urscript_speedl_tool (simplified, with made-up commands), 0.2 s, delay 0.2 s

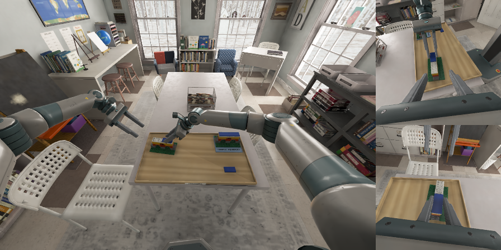R -124 613 535, -65 76 10, 15 0 99, 31. L -276 541 536, 68 72 -11, -16 0 -99, 70. Base. Camera 713, 0 68 73, 100 0 0

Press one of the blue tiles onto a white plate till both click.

right: speedl(in_tool([0.000, 0.002, 0.001, -0.01, 0.02, -0.01]), a=5)
right: rq_move(172)
left: speedl(in_tool([0.000, 0.000, 0.000, 0.00, 0.00, 0.00]), a=5)
left: rq_move(116)
set_base([0.000, 0.000, 0.00])
